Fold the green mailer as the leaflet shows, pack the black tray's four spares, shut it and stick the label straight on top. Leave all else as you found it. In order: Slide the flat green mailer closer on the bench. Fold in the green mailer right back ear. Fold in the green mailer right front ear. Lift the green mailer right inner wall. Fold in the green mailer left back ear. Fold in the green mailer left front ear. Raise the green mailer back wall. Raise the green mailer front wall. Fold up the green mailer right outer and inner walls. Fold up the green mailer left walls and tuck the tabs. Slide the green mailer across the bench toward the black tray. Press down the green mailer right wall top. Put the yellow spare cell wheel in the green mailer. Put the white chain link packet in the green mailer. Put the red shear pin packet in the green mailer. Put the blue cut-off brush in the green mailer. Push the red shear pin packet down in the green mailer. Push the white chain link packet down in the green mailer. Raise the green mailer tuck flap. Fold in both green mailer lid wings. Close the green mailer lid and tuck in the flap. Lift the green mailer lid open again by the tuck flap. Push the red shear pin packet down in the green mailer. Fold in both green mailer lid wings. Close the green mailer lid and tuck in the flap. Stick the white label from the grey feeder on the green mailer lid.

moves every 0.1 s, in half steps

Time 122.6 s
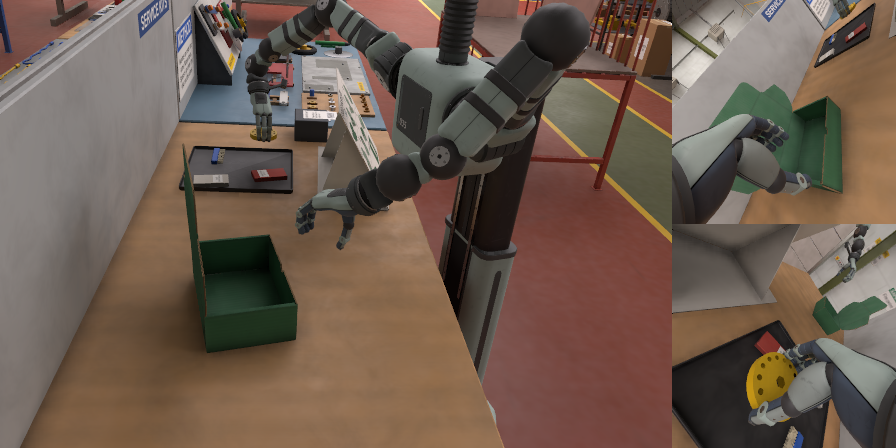C530 R455663671500600500523500403073t513494604i518581606m503581605r489577602e501571672 L500631474483598511583520449053t512494605i517428605m503428605r490427602e576541463

R504452426500508498500
R504478404500512498500
R504490394500512500500e519494509
R504496394500512500500e513504511
R504496396500514500500e506508508
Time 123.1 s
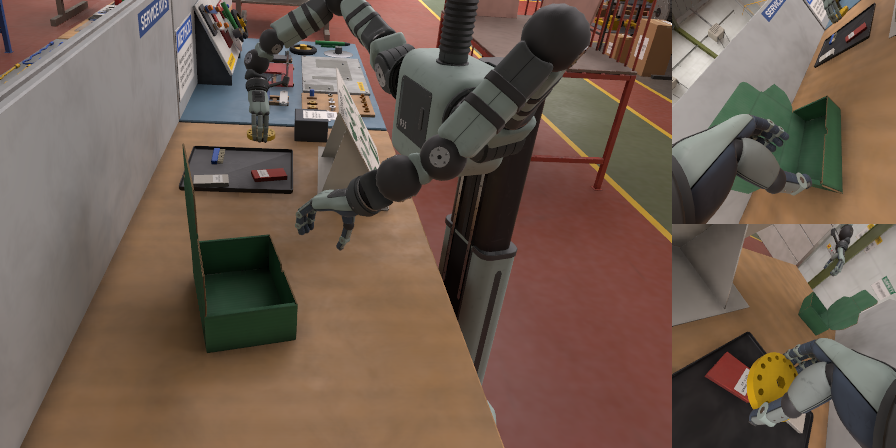C530 R455654645500600500512500401073t513494604i517581606m503580605r489577602e507565673 L500631474483598511583520449053t512494605i517428605m503428605r490427602e576541463

R504496396500514500500e498508504
R504496394500512500500e488510497
R504496396500512500500m502488500
R504498398500514500500
R504498398500514502500
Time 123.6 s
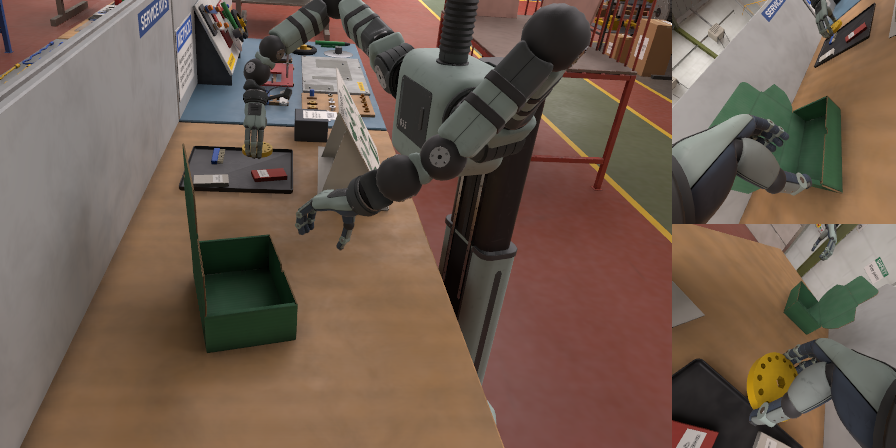C530 R455654616500600501499501400073t513494604i517581606m504581605r489577602e503567671 L500631474483598511583520449053t512494605i517428605m503428605r490427602e576541463

R506496398500514502500
R506496398498514500500
R504498398498512500500
R502498398500512500500t498521501
R502498398500514500500
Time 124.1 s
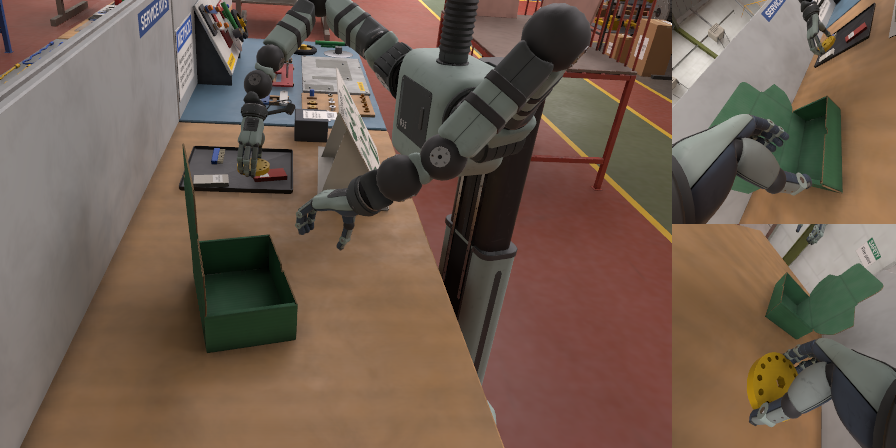C530 R456654587500600501487501401074t512494604i517581606m504581605r489577602e490564657 L500631474483598511583520449053t512494605i517428605m503428605r490427602e576541463

R504498398500514500500e454494427
R504498400500514500500
R504498398500514500500
R504498398500512500500
R502498398500512500500
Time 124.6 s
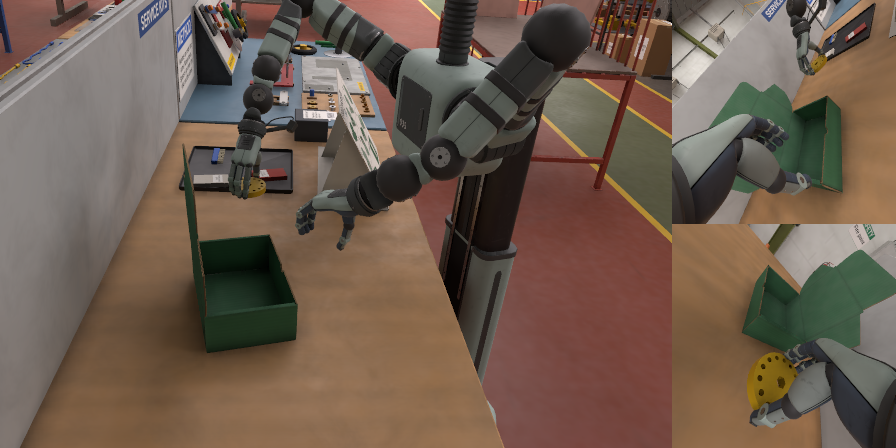C530 R456654557500600501474501403074t512494604i517581606m504581605r489577602e479561634 L500631474483598511583520449053t512494605i517428605m503428605r490427602e577541463

R502498398500514502500
R502498400500514502500
R502498400498514500500e490516407
R502498400498514500500
R500498400500514502500
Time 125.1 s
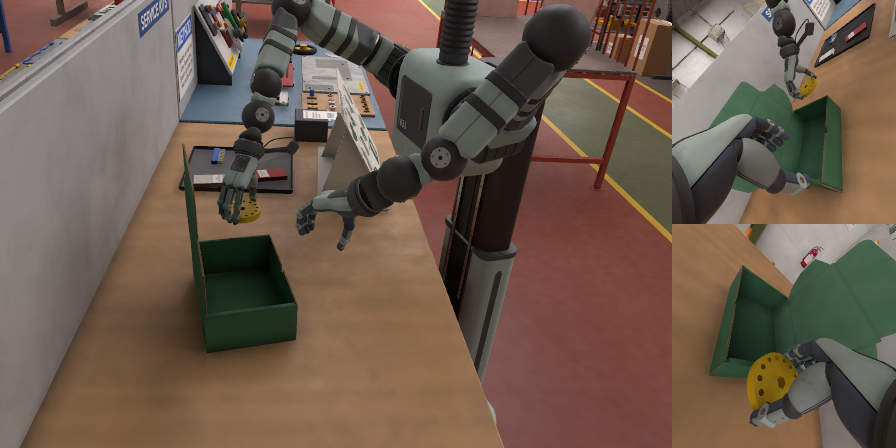C530 R456654528500600500462500408074t512494604i517581606m504581605r489577602e476563607 L500631474483598511583520449053t512494605i517428605m503428605r490427602e577541463

R502502400500512502500t500521502m500488500
R502506402500512500500
R501526424500510500500
R501554456500506500500
R501574486
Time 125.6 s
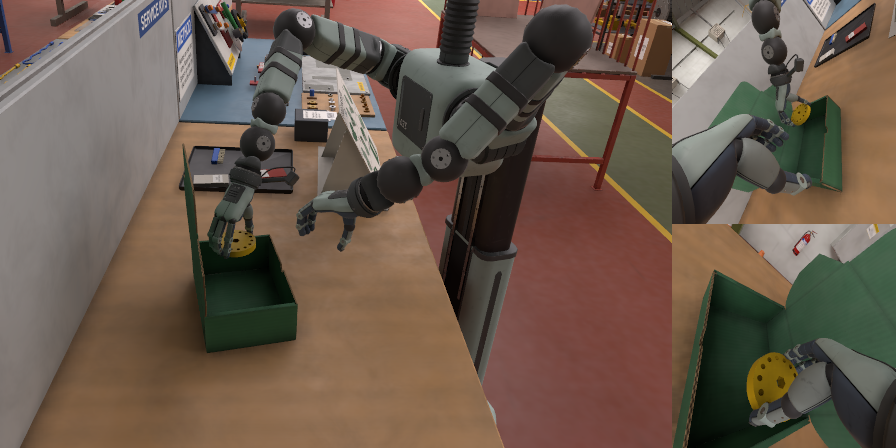C530 R457659505500600500453501412074t512494604i517581606m503581605r489577602e479571584 L500631473483598511583521449053t512494605i517428605m503428605r490427602e577541464

R500580500498502502500
R500572502e489564489
R500560504e490558493
R502546504e496542494
R502536502e498536494
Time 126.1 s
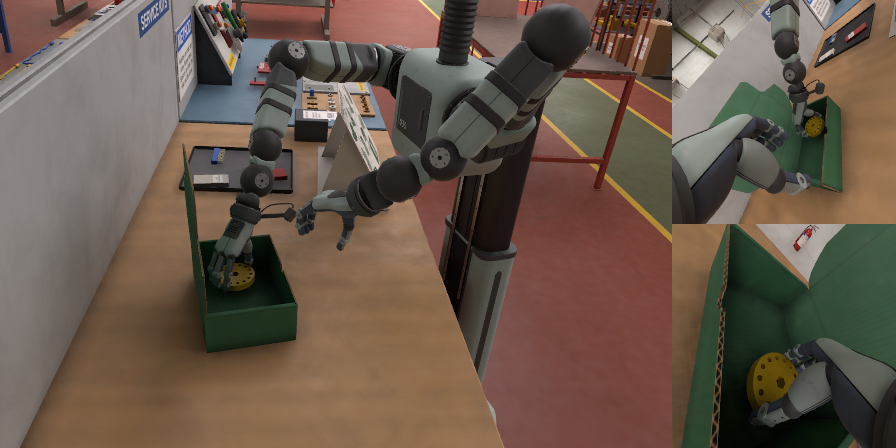C530 R457680504500600500452500412074t512494604i517581606m503580605r489577602e477586581 L500631474483598511583520449053t512494605i517428605m503428605r490427602e577541463

R500522502
R502508504
hold
hold
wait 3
R500498504
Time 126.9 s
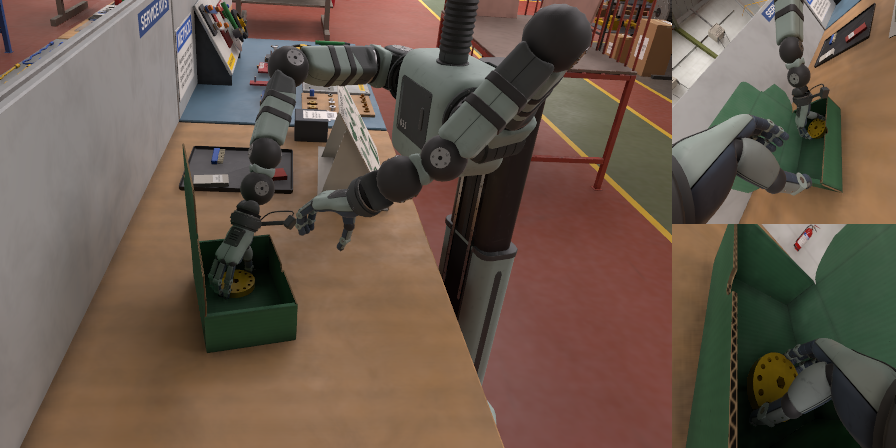C530 R457683504500600500452500412074t512494604i517581606m503580605r489577602e477589581 L500631474483598511583521449053t512494605i517428605m503428605r490427602e577541463

R500498506
hold
Rt500520502r501496501
hold
hold
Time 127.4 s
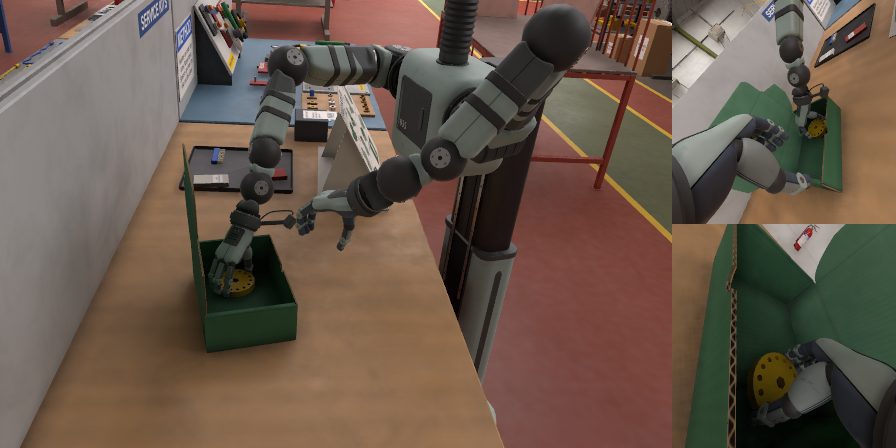C530 R456683505500600500452500412074t513494604i517580606m503580605r489577602e477589581 L500631474483598511583521449053t512494605i517428605m503428605r490427602e577541463

R502500502
R502504502
hold
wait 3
R502500502
hold
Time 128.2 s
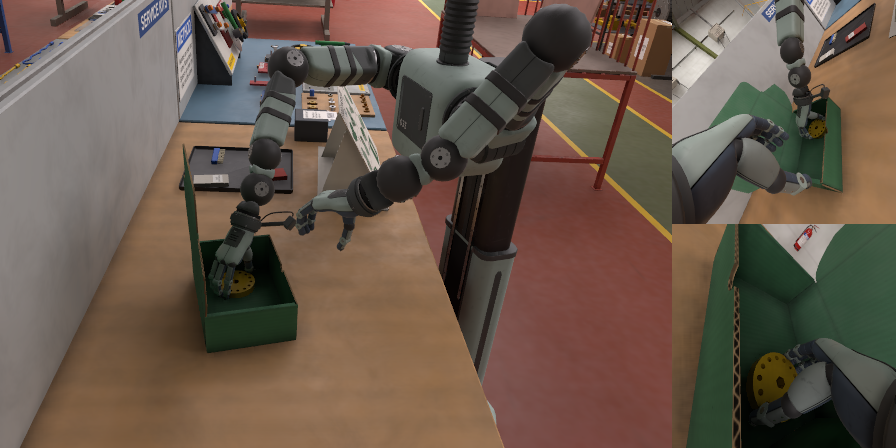C530 R456683504500600500452499412074t513494604i517580607m503580605r489577603e477589581 L500631474483598511583521449053t512494605i517428605m503428605r490427602e577541463

hold
R502500504t499510502i500497501m500494500r500499500
R502498504t500499500i500499500m500499500r500499500
Ri500501500m500501500r500501500
R500492502
R502468502t500501501m500502500r500502500
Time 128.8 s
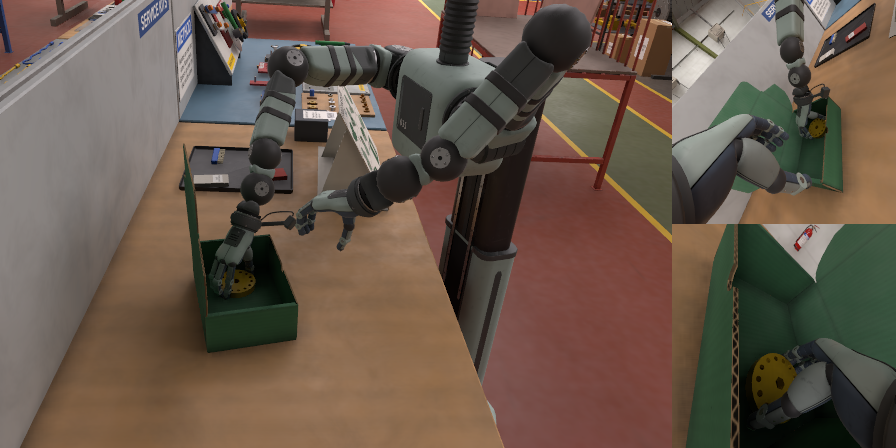C530 R456683505500600500452500412078t513491603i517582607m503581605r489577603e477589581 L500631474483598511583521449053t512494605i517428605m503428605r490427602e577541463

R502442502t500500501i500501499r500502500
R502422502t500497499i500505498m500505500r500506500
R502410506t500494498i500511496m500510499r500511499
R499408518500496500500t500495498i500511496m500509498r500512498
R494416534500494500500t500498499r500509498
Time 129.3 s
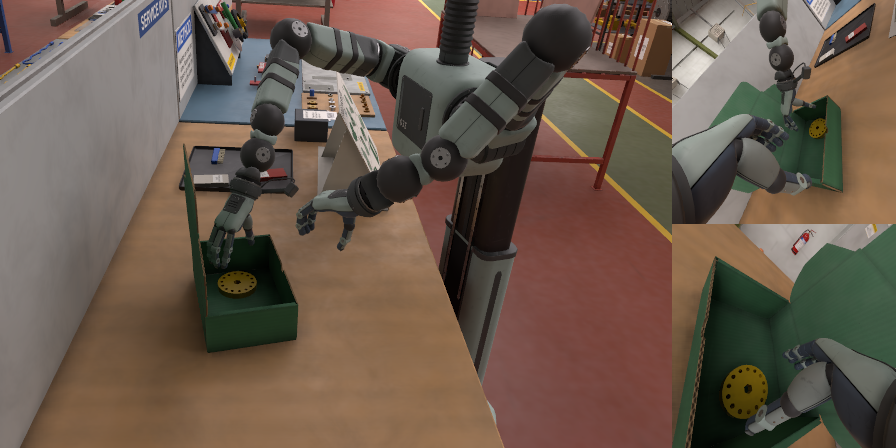C530 R456662506500600500453500412080t513487602i517587605m503590605r489588602e478573586 L500631474483598511583521449053t512494605i517428605m503428605r490427602e577541463

R486444563500490500500
R479472589500486500500e483476585
R474490601500484500500e481492591
R474496603500484500500
R476498601500484498500
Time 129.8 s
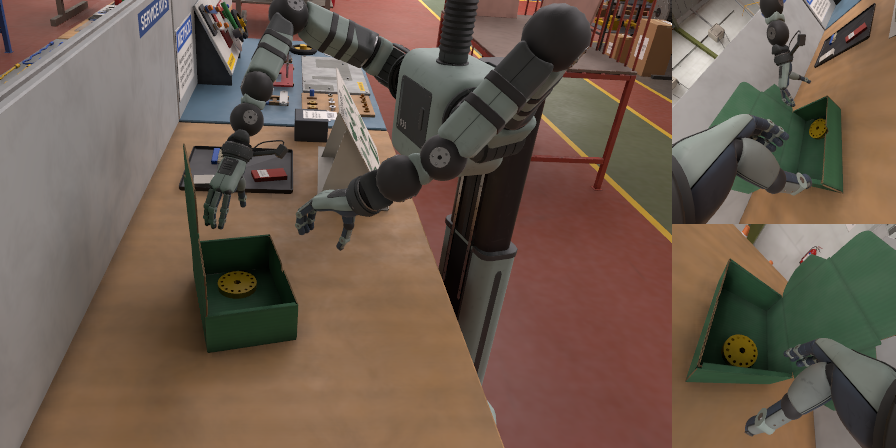C530 R450654526499600500463500407080t513487602i517589604m503592604r489593601e475565609 L500631474483598511583520449053t512494605i517428605m503428605r490427602e577541463

R476498601500482498500
R476498601498482500500
R474500601498484500500
R474500603500484500500
R474498603500484500500e514508569
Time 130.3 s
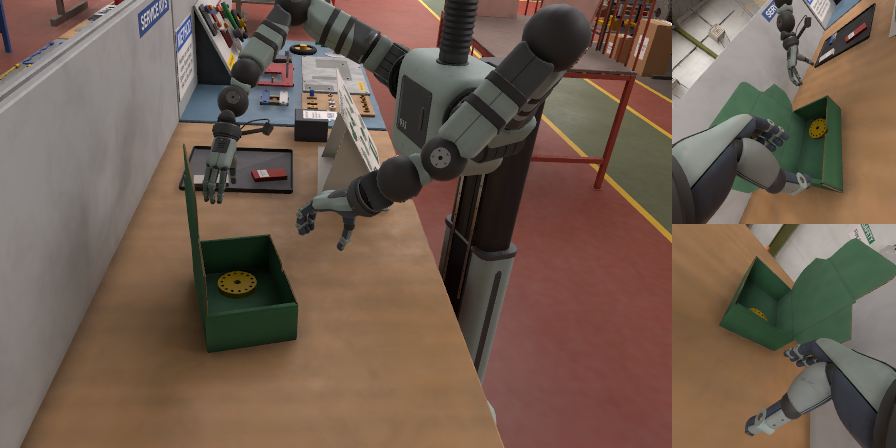C530 R442654557500600500480500402080t513487602i517589604m503592604r489593601e477565631 L500631474483598511583521449053t512494605i517428605m503428605r490427602e577541463

R474498601500484500500e514512563
R474500601500484500500
R474500601500484500500
R474498601500484500500
R474500601500484500500
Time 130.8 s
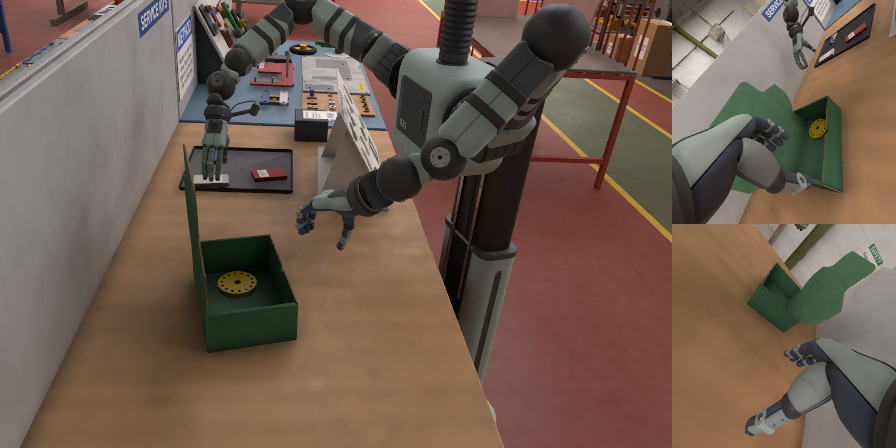C530 R436654582500600499494499400080t513487602i517589604m503592604r489593601e482567647 L500631474483598511583520449053t512494605i517428605m503428605r490427602e577541463

R474500601500484500500
R474500601500484500500
R474500601500484500500
R474500601502484502500
R474504599502486502500
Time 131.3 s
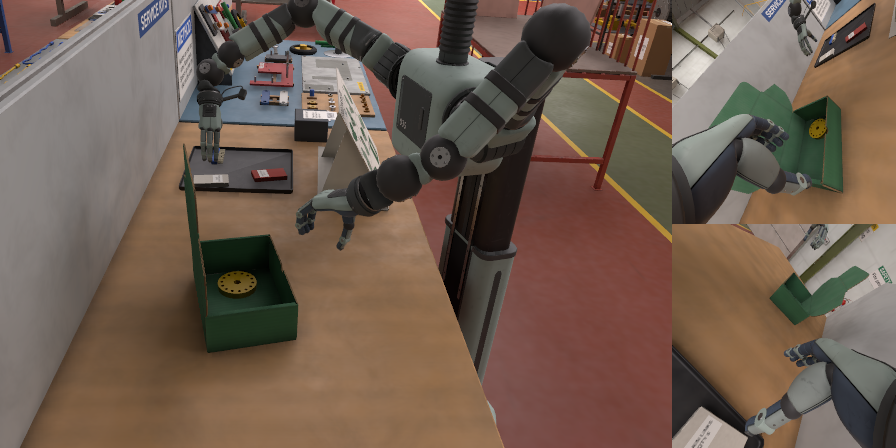C530 R427654613500600500511500401080t513487602i517589604m503592604r489593601e483570652 L500631474483598511583520449053t512494605i517428605m503428605r490427602e577541463

R477524587500486500500
R484548569500488500500
R492560540
R497558512
R502534500
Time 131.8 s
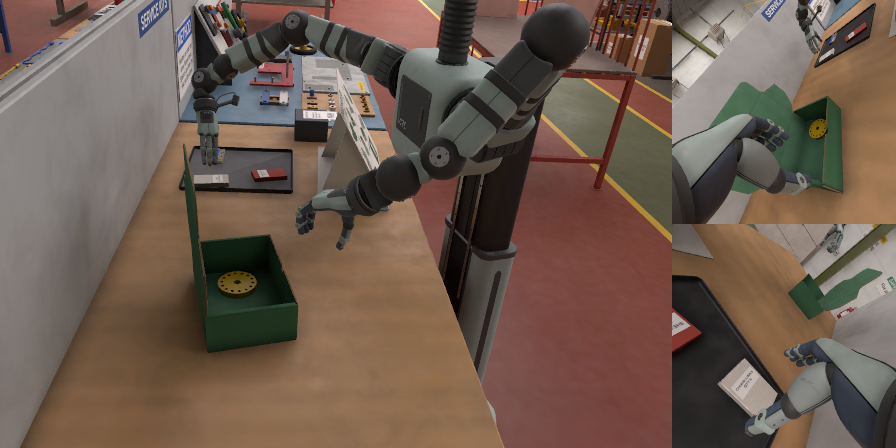C530 R423665628500600500520500402080t513487602i517589604m503592604r489593601e479583651 L500631474483598511583520449053t512494605i517428605m503428605r490427602e577541463

R504508498
R504498498
hold
hold
hold
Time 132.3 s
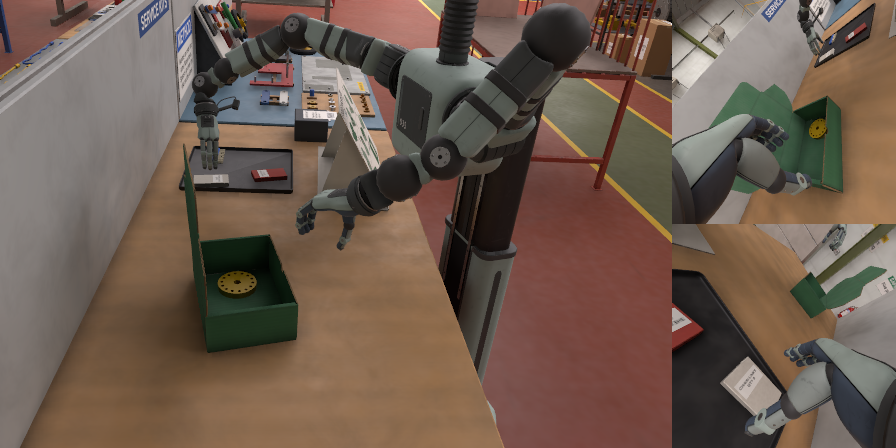C530 R423668628500600500519500402080t513487602i517590604m503592604r489593601e479584651 L500631474483598511583520449053t512494605i517428605m503428605r490427602e577541463

R502498498
R502498496
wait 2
R504498500
hold
R506508500t500504502i500496502m500497502r500496501
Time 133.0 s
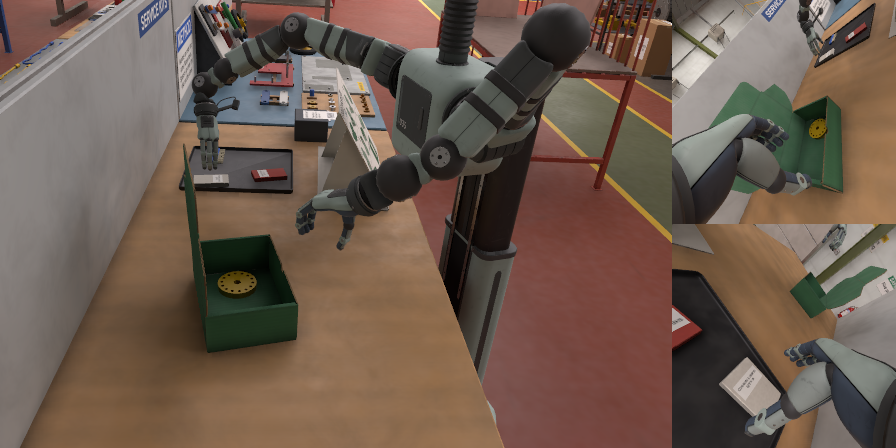C530 R423668628500600500519500402080t513486602i517590604m503592604r489593601e479584651 L500631474483598511583520449053t512494605i517428605m503428605r490427602e577541463

R512524501500502500500t500507503i500492502m500494502r500493501
R514536501t500510502i500490501m500491501r500490501
R514540501t500511501i500495500m500489500r500494501
R510538501500502500500t500504501i500497500m500495500r500494500
R506532500i500498500m500495500r500495500
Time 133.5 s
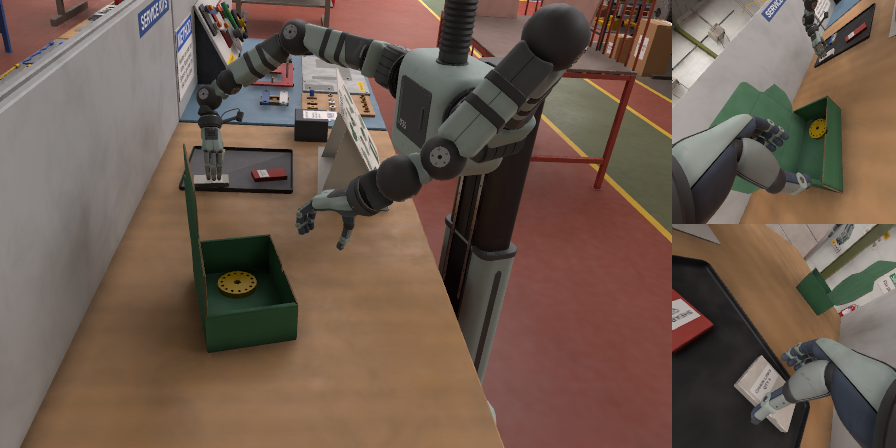C530 R426677628500600500518500402071t513497604i517580605m503581605r489583602e478589651 L500631474483598511583520449053t512494605i517428605m503428605r490427602e577541463

R502526500
R502524500t500499499m500498500
R504518500t500501499
R502508500t500502499
Rt500501500
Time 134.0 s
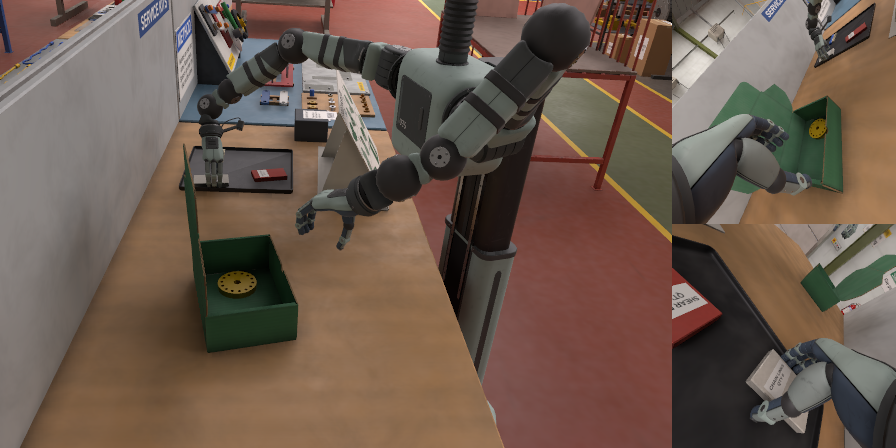C530 R426683628500600500518500402068t513497604i517578605m503578605r489579602e478593651 L500631474483598511583520449053t512494605i517428605m503428605r490427602e577541463

Rt500509501i500495500m500497500
Rt500518501i500490500m500495500
Rt500522500i500488500m500493499r500493500
Rt500520499i500490499m500493499r500491500
Rt501517498i500489499m500492499r500490500
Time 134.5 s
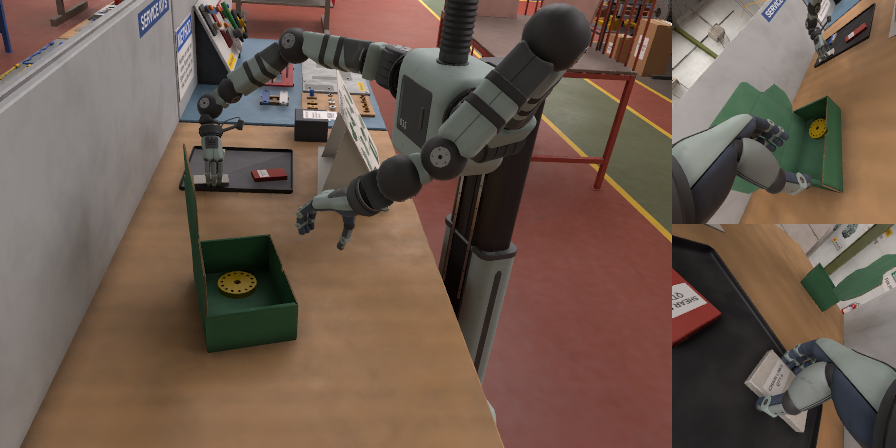C530 R426683628500600500518500402051t513508605i517571605m503572605r489575602e478593650 L500631474483598511583520449053t512494605i517428605m503428605r490427602e577541463

Rt501517498i500488499m500493500r500493500
R504490500t501518497i500488499m500493500r500498500
R504472500i500488499r500498500
R504454500t500520497
R504448500
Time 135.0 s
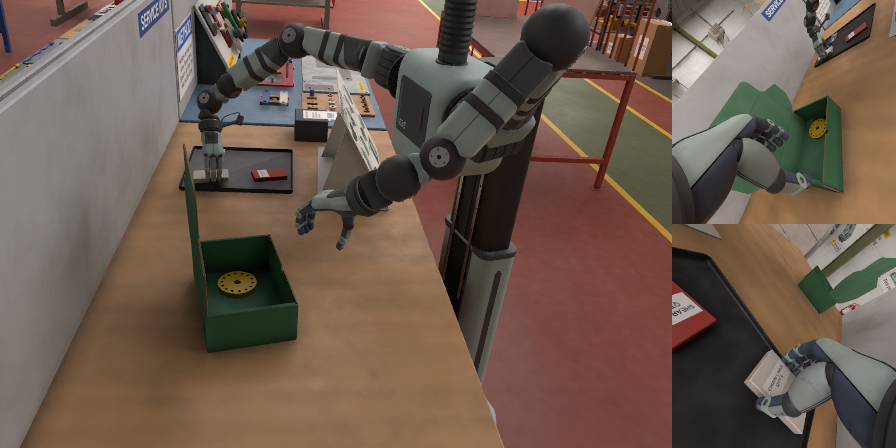C530 R426678628500600500518500402049t514507605i517569605m503570605r489570602e478589651 L500631474483598511583520449053t512494605i517428605m503428605r490427602e577541463

R504460500
R504482498
R502494498
hold
hold
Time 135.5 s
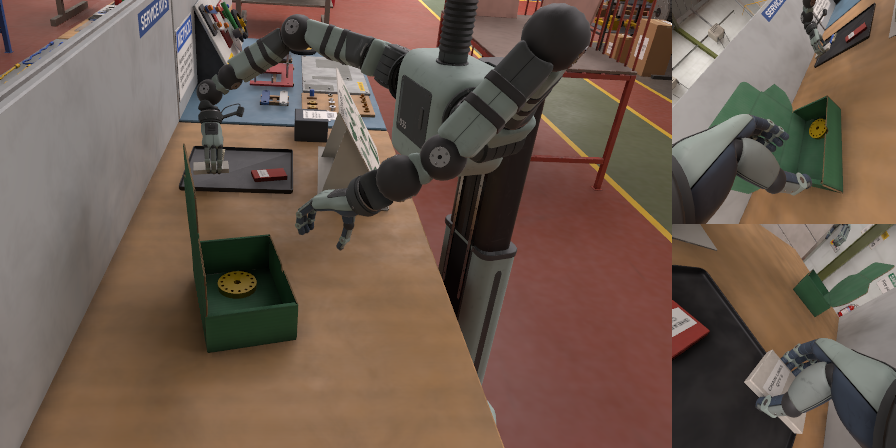C530 R426673628500600500518500402049t513508605i517569605m503570605r489571602e479585652 L500631474483598511583520449053t512494605i517428605m503428605r490427602e577541463

R504470500
R504440498
R507420486500504500500
R512418469500508500500e523444511
R518442437500518500500
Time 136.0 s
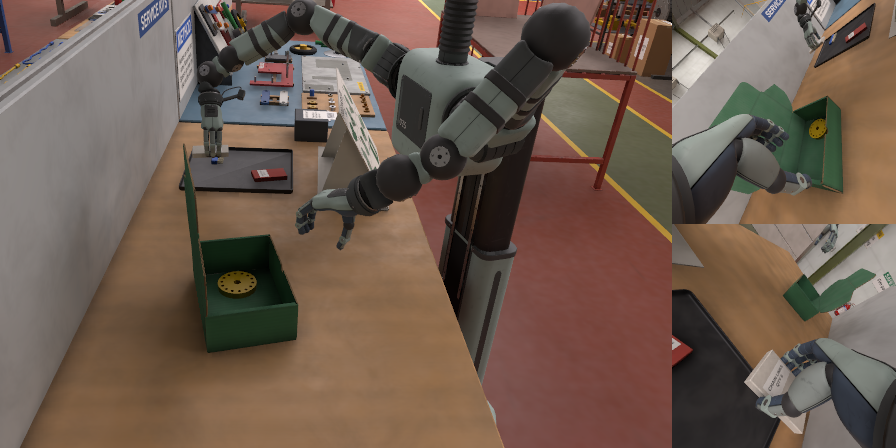C530 R427658625500600500514500401049t513508605i517569605m503570605r489571602e483574654 L500631474483598511583520449053t512494605i517428605m503428605r490427602e577541463

R525472411500528500500
R528488399500534498500
R528494396500536498500
R528498396500536500500
R528498396500534500500
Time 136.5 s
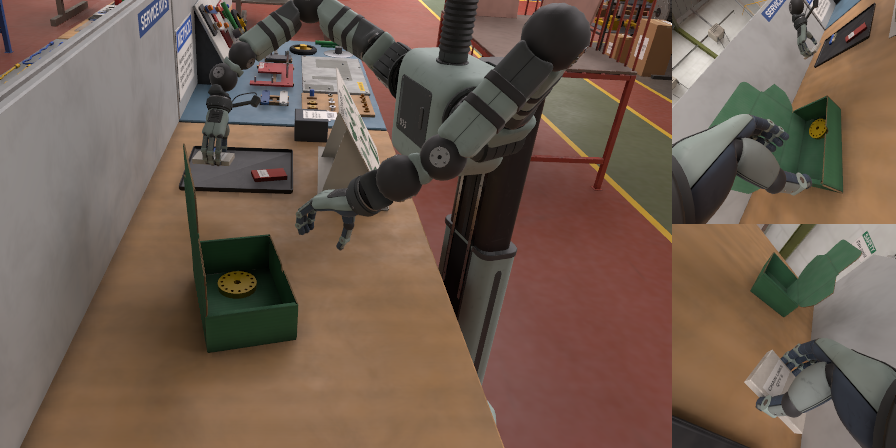C530 R433654598500600500483500401049t513508605i517569605m503570605r489571602e486567654 L500631474483598511583520449053t512494605i517428605m503428605r490427602e576541463

R528498397500534500500
R528498397500536500500
R526498397500536500500e475492444
R526498397500536500500e472492430
R528498397500536500500e473488414
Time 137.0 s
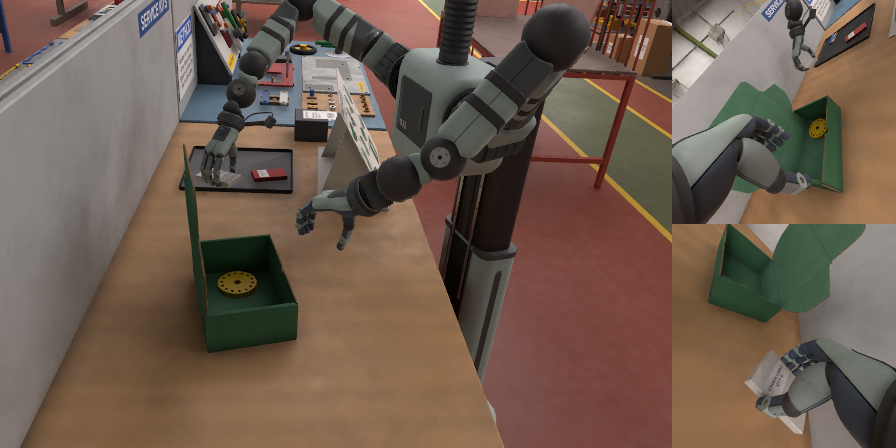C530 R440654569500600500451500413049t513508605i517569605m503570605r489571602e480564641 L500631474483598511583520449053t512494605i517428605m503428605r490427602e577541463

R528498397500534500500e478486401
R526498399502534500500e483492389
R524498399502536500500
R526498399500536500500t499519498r501498500
R526498399500536502500
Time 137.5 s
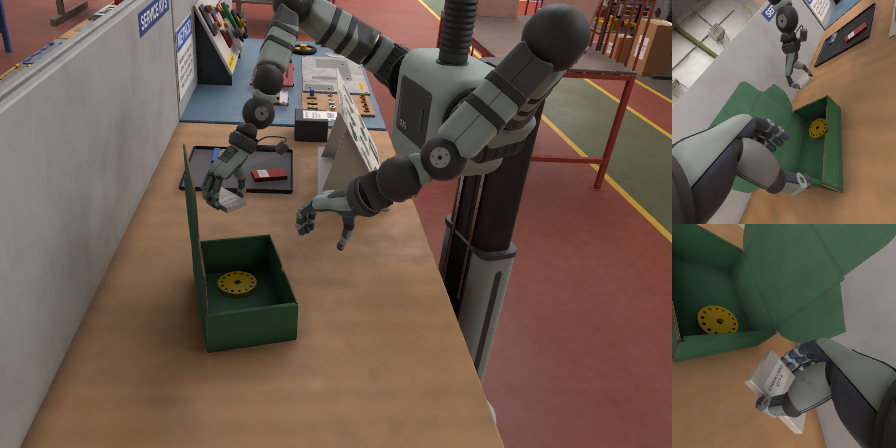C530 R447654542500600501428501431049t513508605i517569605m503570605r489571602e477561610 L500631474483598511583520449053t512494605i517428605m503428605r490427602e577541463

R526498399500536502500
R526498399500536500500
R526500399500536500500
R524504401500536500500
R521524417500530500500e540562402
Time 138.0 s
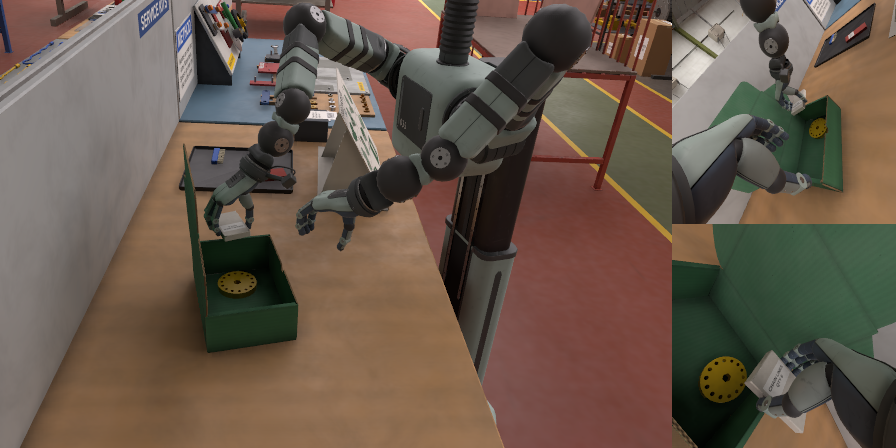C530 R453655513500600501409500459049t513507605i517569605m503570605r490571602e487567575 L500631474483598511583520449053t512494605i517428605m503428605r490427602e577541464

R518546439500520502500e522584429
R510566471498512502500e504586460
R500576496498504500500e495576480
R498568504e494562492
R502554504e494556496
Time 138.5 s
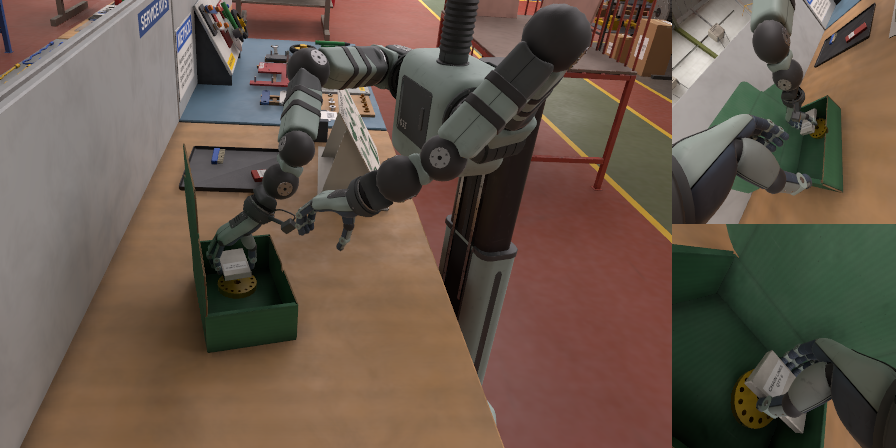C530 R456671502501600500404501472049t512507605i517569605m503570605r490571602e489587565 L500631474483598511583520449053t512494605i517428605m503428605r490427602e576541464

R504542502t501520498m500494499
R502530502
R500516502
hold
hold
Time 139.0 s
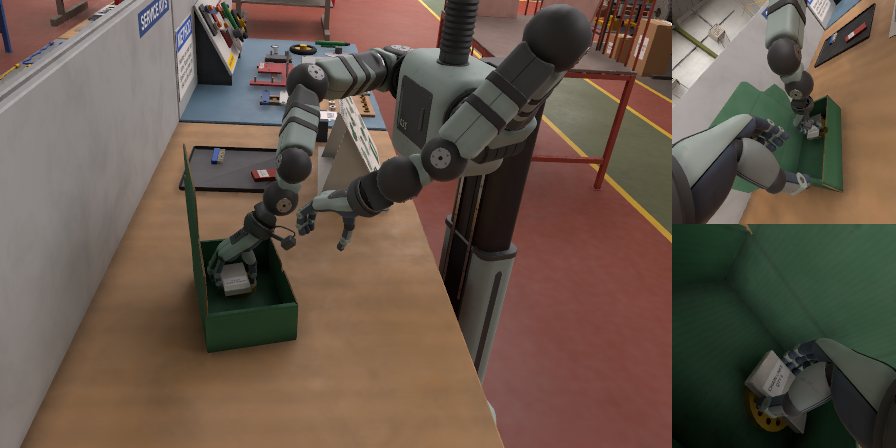C530 R456680502500600500404500471049t513507605i517569605m503570605r490571602e488593565 L500631473483598511583521449053t512494605i517428605m503428605r490427602e577541464

hold
hold
hold
R502498506
hold
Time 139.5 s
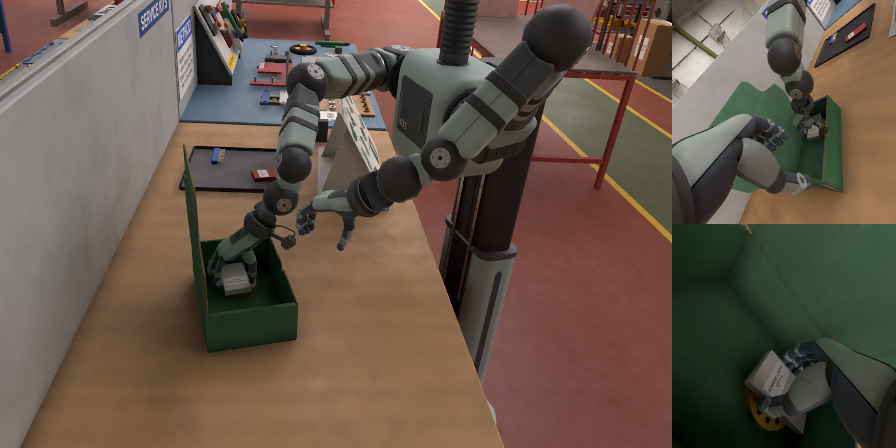C530 R456680502500600500404500471049t513507605i517569605m503570605r490571602e488593565 L500631474483598511583521449053t512494605i517428605m503428605r490427602e577541464

hold
hold
R502502504
R502504504
Rt502520498r500498499
